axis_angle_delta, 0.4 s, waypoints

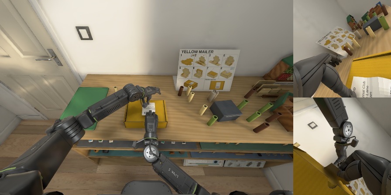R 462 -10 104, 87 -2 -49, 49 -2 87, 0, tips 12 34 104, 17 43 105, 4 44 106, -11 39 100, -23 40 92. L 579 -46 104, 19 -23 -95, -62 73 -30, 81, tips 13 10 102, 18 -89 104, 3 -90 105, -10 -90 102, -24 -88 86. Base. Head 0 49. Camera 129 1 624, 66 0 -75, 0 -100 0

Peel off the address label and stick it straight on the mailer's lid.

right position: 0.0 0.0 0.0; rotation: 0.07 0.09 -0.99 0.7; thumb: 0.1 0.9 -0.3; index: 0.1 -0.8 -0.3; middle: 0.0 -0.1 -0.1; ring: 0.0 -0.1 -0.1; little: 0.0 0.0 0.0
left position: 0.1 -0.1 -0.3; rotation: -0.83 -0.56 0.02 1.0; gripper: 8.0; thumb: 0.1 -0.4 0.1; middle: 0.0 0.0 0.1; ring: 0.0 0.0 0.0; little: 0.0 0.0 0.1
base: 0.0 0.0 0.0
head: -0.1 -0.2
